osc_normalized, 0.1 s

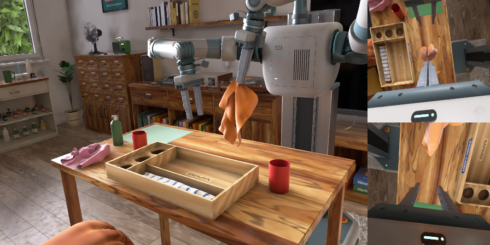R 462 -267 136, -1 14 -99, 100 0 -1, 60. L 475 -44 292, 0 -26 -97, -100 0 0, 2. Base. Camera 1415 495 460, -73 -63 -28, -64 77 -6

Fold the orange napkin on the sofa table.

[0.010, 0.012, 0.009, 0.110, 0.001, 0.001, 0.06, 0.000, 0.000, 0.000, 0.000, 0.000, 0.000, 1.00, 0.000, 0.000, 0.000]
